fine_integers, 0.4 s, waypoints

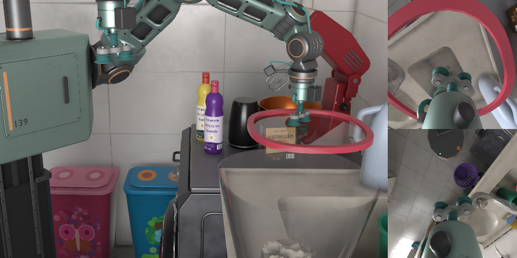R 458 -24 424, 0 0 -100, 0 100 0, 40. L 540 474 211, 0 0 -100, -2 100 0, 0. Camera 1210 -573 611, -67 67 -33, 71 71 1
45793,-2401,42353,-6,-31411,4,4000,53954,47397,21114,-334,31375,77,0

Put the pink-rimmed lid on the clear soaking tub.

45816,-2440,42348,-7,-31414,0,4000,56775,42224,28179,-1201,31355,153,0
